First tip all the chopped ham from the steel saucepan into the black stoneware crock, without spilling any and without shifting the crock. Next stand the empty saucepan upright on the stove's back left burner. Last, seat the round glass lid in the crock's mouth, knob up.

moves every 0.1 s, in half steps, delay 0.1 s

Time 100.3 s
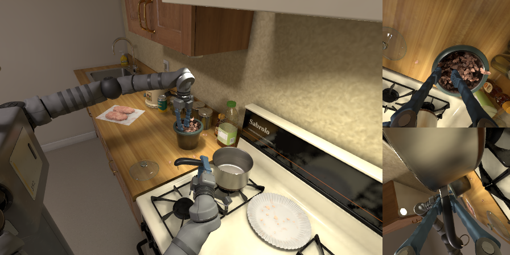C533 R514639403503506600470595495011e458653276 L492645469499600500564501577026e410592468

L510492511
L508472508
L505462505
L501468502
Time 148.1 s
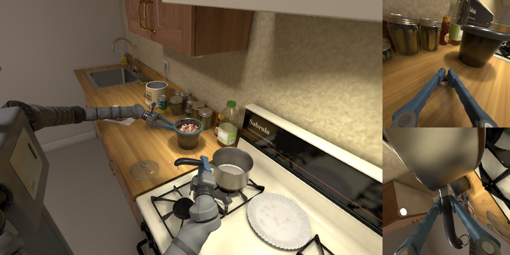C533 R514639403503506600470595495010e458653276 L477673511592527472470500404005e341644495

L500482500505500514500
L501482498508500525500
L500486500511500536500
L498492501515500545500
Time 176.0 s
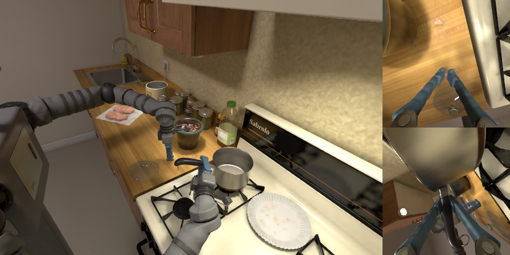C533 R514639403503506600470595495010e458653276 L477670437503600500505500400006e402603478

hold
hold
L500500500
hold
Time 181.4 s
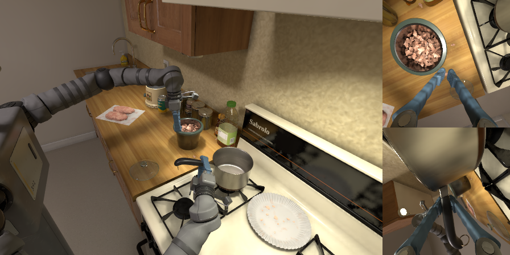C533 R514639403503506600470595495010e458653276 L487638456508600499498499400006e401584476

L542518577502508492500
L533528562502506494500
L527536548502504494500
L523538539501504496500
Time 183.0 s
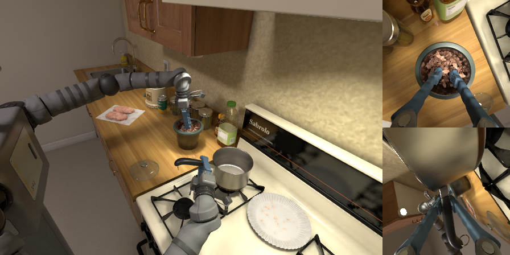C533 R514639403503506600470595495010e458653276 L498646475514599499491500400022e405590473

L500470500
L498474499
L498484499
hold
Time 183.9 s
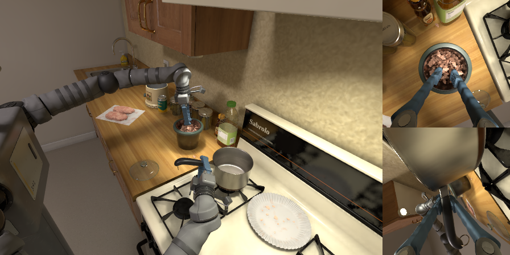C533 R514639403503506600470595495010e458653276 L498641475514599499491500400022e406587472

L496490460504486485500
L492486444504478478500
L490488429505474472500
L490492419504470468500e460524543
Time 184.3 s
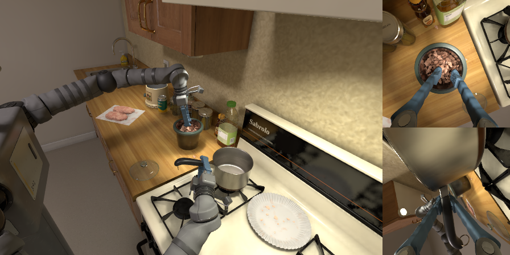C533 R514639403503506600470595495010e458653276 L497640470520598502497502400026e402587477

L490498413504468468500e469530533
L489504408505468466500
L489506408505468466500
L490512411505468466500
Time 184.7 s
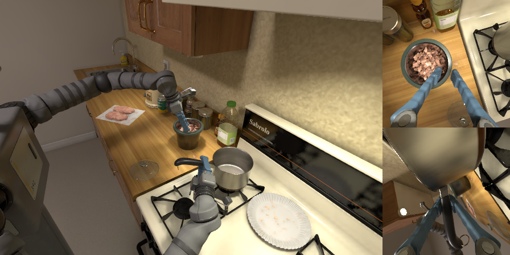C533 R514639403503506600470595495010e458653276 L496639456538592511517505402026e396592483

L496522422504470468500
L502540438503472472500
L512564462503474474500e516528488
L522586485502478478500e516524488
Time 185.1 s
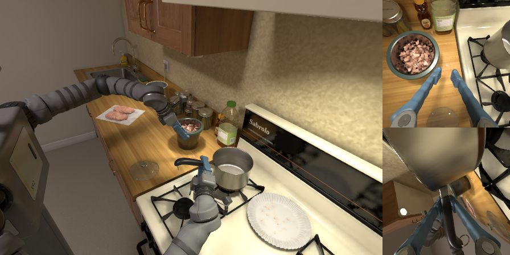C533 R514639403503506600470595495010e458653276 L495642445549585520532504405026e397595483

L530598504503482480500e516518488
L533602515502486484500e516516486
L536594520501490488500e516524486
L535582524
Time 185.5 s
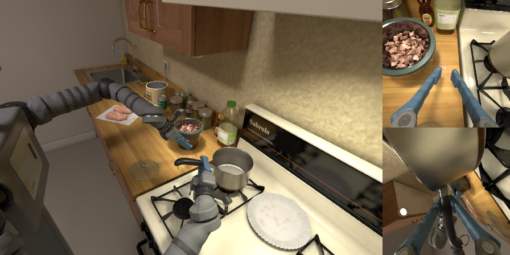C533 R514639403503506600470595495010e458653276 L499656444556578527542501409026e400598480

L531564523
L526548519
L519530513
L513520507
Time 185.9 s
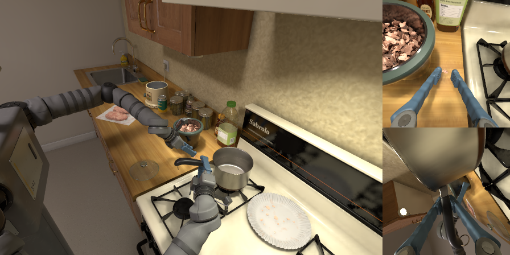C533 R514639403503506600470595495010e458653276 L505668447557577529545500411026e402603478

hold
hold
hold
hold
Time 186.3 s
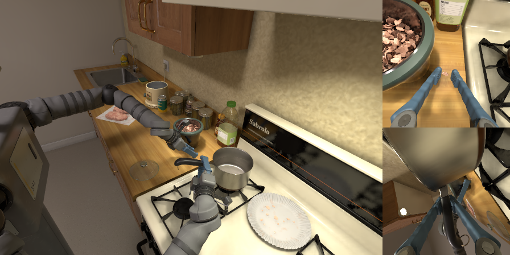C533 R514639403503506600470595495010e458653276 L506670448558577529545500411026e402605478

L502504501500502500500
L504508501500504500500
L509516504500508500500
L511520505500510500500
L513522505500510500500
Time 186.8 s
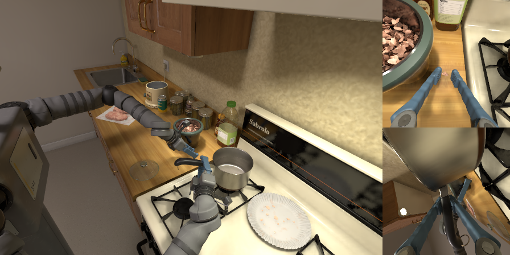C533 R514639403503506600470595495010e458653276 L507671448558577527543500410026e402606478

L513518505
L510514503
L506510502
L504506501
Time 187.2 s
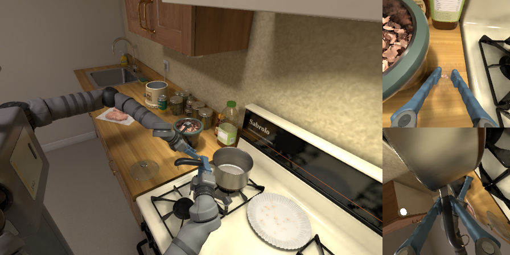C533 R514639403503506600470595495010e458653276 L509674449559577525539500408026e402608478

L502506501500500500481
hold
hold
hold
hold
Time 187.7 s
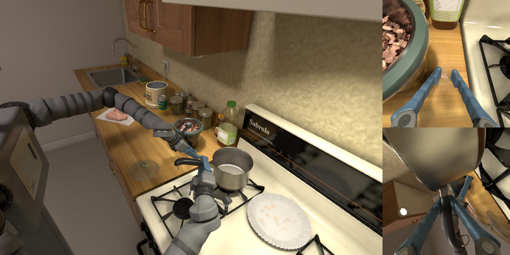C533 R514639403503506600470595495010e458653276 L509675449559577525539500408017e402608478

L502504501
hold
L498502499
L495502497
L486502492
L477502486
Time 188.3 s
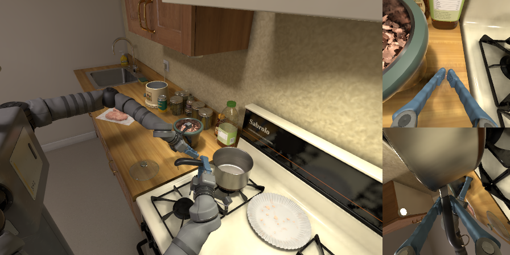C533 R514639403503506600470595495010e458653276 L509675449559577525539500408005e402609478

L466502479
L458500472
L454500469
L452498469
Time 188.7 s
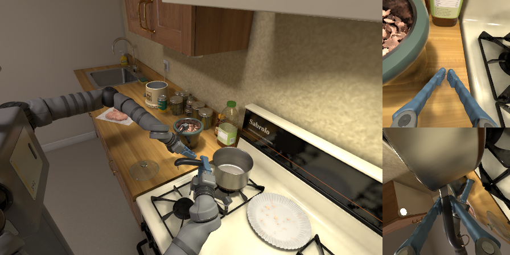C533 R514639403503506600470595495010e458653276 L505675447559576525539500408005e401608479

L459492475
L466482481
L477472486
L484464490
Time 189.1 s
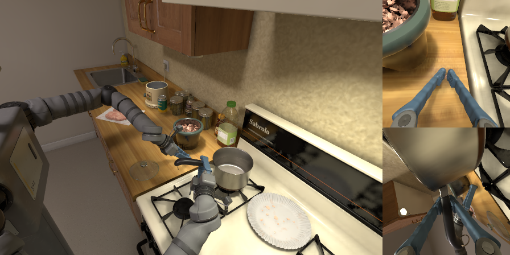C533 R514639403503506600470595495010e458653276 L498674442559577525539500408005e399607481

L491466494
L495472497
L497482497
hold
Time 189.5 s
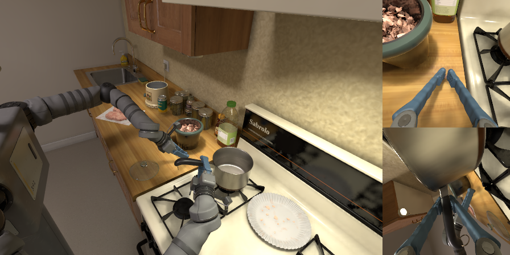C533 R514639403503506600470595495010e458653276 L496669441559577525539500408005e398603482

hold
hold
hold
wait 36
L496486499499502502500
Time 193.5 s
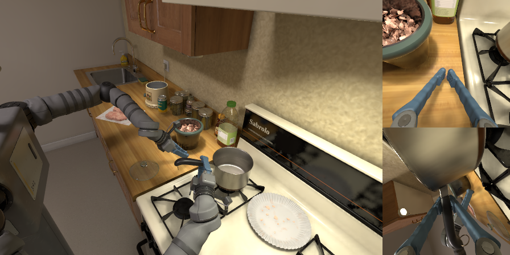C533 R514639403503506600470595495010e458653276 L496668441559577525539500408005e398603482

L495470497498504506500
L489444493497506510500
L486422490496508515500
L484402492495510519500
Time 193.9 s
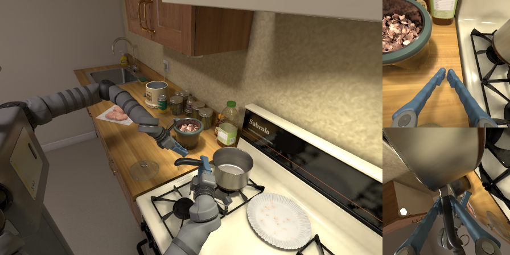C533 R514639403503506600470595495010e458653276 L495661440556579523537500407005e398598482

L486392498492512521500
L489392512492512523500
L494400530491512525500
L500422554492512523500
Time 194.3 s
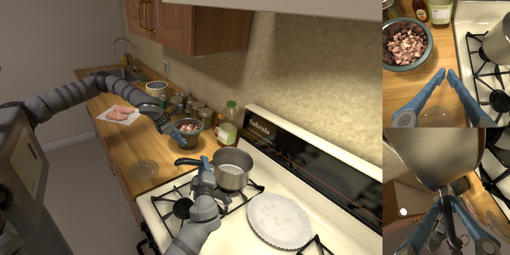C533 R514639403503506600470595495010e458653276 L493646441549585517532501405005e397590482

L505444576492510521500
L508468595493510517500
L509486606494508515500
L511500608496508514500
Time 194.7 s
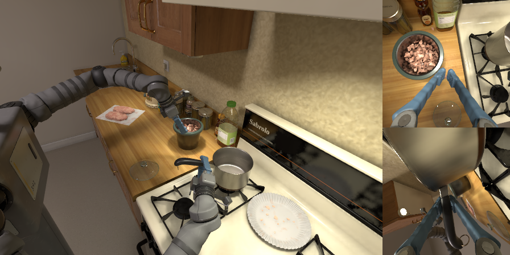C533 R514639403503506600470595495010e458653276 L494638452540591511526500403005e394584483

L510510604497506512500
L511520586497504510500
L509530569
L508538550
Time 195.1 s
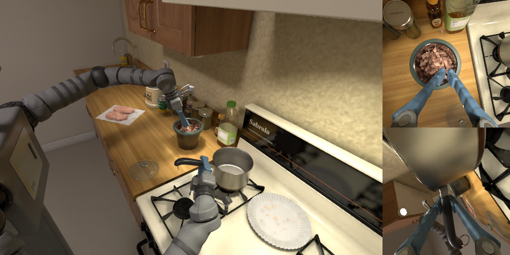C533 R514639403503506600470595495010e458653276 L496640469534594507523500403005e393586484

L506542539
L505536528
L505528520500500500517
hold
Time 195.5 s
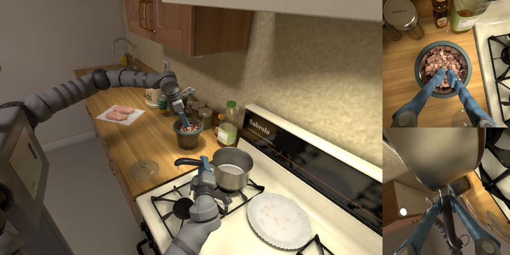C533 R514639403503506600470595495010e458653276 L497645474533594507523500403005e393588485

hold
hold
hold
hold
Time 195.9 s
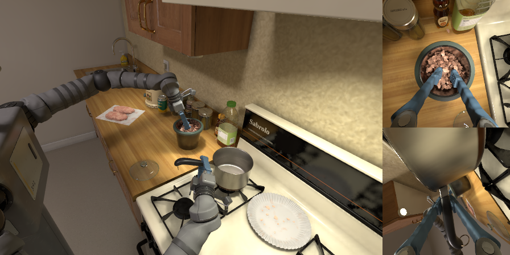C533 R514639403503506600470595495010e458653276 L497647475533594507522500403022e393590485

hold
L498496499
L496492501
L494484500
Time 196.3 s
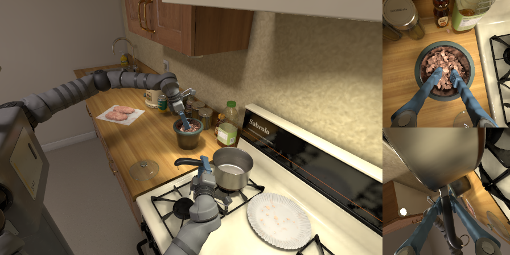C533 R514639403503506600470595495010e458653276 L497647475533594507522500403022e393590485

L492480498
L490476497
L490474497
L492476500
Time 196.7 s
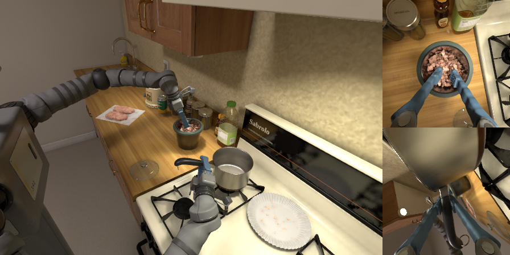C533 R514639403503506600470595495010e458653276 L495643475533594507522500403022e392588486

L494482498
L496490499
hold
L498498499
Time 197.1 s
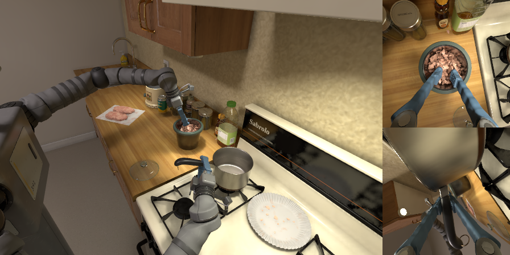C533 R514639403503506600470595495010e458653276 L495641474533594507522500403022e391586486

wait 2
L500488494
L499476487
L499466481
L499464479
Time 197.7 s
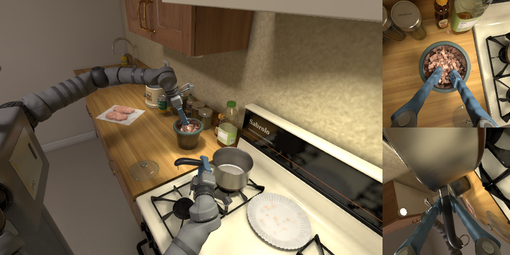C533 R514639403503506600470595495010e458653276 L495639473533594507522500403022e391585485

L500474485
hold
hold
hold
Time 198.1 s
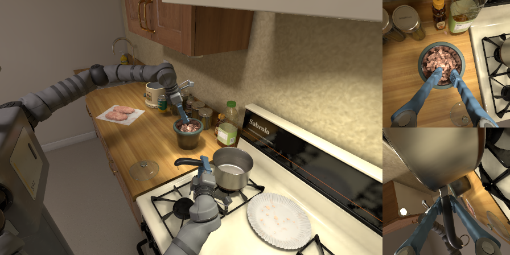C533 R514639403503506600470595495010e458653276 L495635471533594507522500403022e392583485

hold
L501498498500502500500
L503498495501504498500
L508498484497508495500e500496500
L514500471495514495500e501498498
L522500454492520492500e503500497
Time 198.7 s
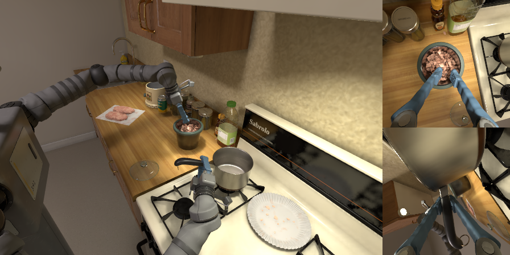C533 R514639403503506600470595495010e458653276 L495635470534594506520499402022e392583485

L530498440489526487500e505502497
L539494423484532481500e505506497
L545490408481538478500e507506496
L549482393478542474500e509508496
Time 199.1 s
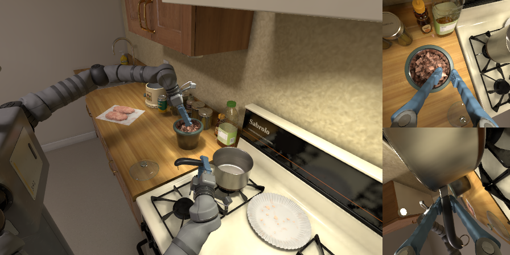C533 R514639403503506600470595495010e458653276 L500634460541591495505492400022e393583484

L552474379475542469500e510510494
L554462372471542461500e509512496
L556448364468542456500e509512496
L557432360466540450500e510514494
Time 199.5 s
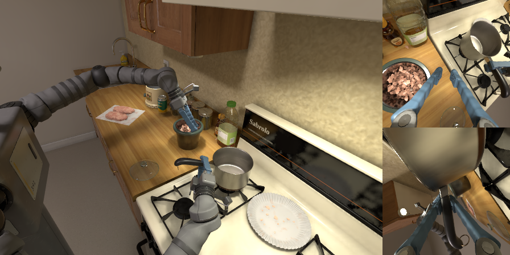C533 R514639403503506600470595495010e458653276 L507631444550583476484482403022e395584483

L557416362463536445500e512514495
L557402370460528440500e512516495
L557390385459520437500e512518493
L556380403459510437500e512520493
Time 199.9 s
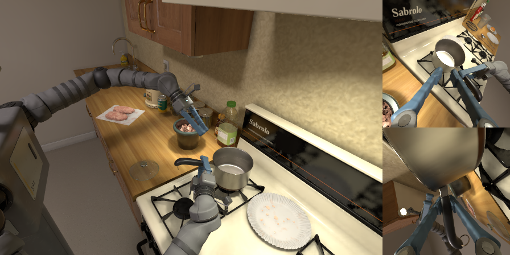C533 R514639403503506600470595495010e458653276 L517620422563560451458473413022e397585481

L557374426459498437500e515520491
L558374453460488440500e515520491
L558380482461476444500e515522490
L559394511464466449500
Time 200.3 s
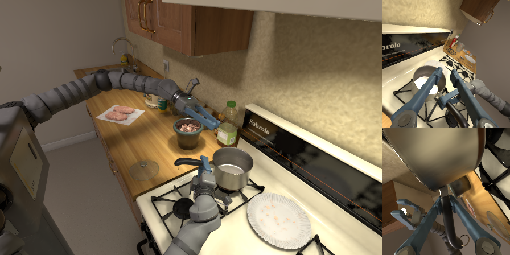C533 R514639403503506600470595495010e458653276 L526601409575525439446471421022e399587480

L557414536468456456500e515524490
L553436557474448466500e515522490
L548462577479442476500e516520488
L542492594485438488500e513520489
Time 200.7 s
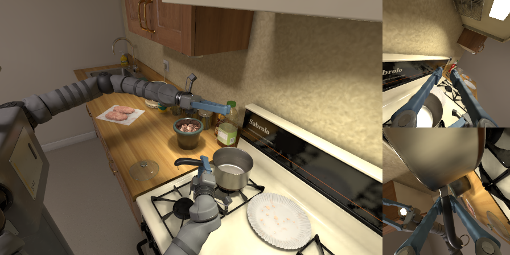C533 R514639403503506600470595495010e458653276 L536584413590493458458469415022e402591477

L534520600490436497500e514520487
L524542599494436507500e514518487
L512560596500436516500e514516485
L500576593504440524500e514514487
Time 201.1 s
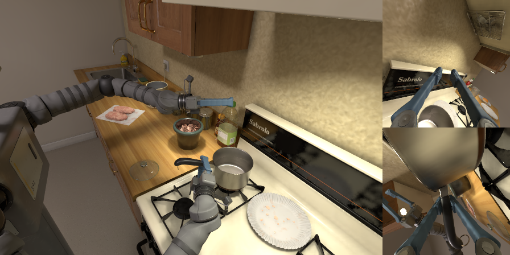C533 R514639403503506600470595495010e458653276 L541586426598489486483465408022e403593476

L490586586508444531500e514514487
L480592575512450534500e511512488
L473592563513456537500e511510488
L467590553515462539500e511510488
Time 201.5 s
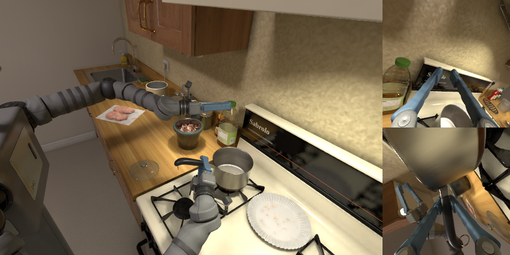C533 R514639403503506600470595495010e458653276 L540598440599502517516468407022e405595474

L465584545515468537500e509508490
L464574536513474537500e508508492
L466564528512480532500
L468552520511484528500
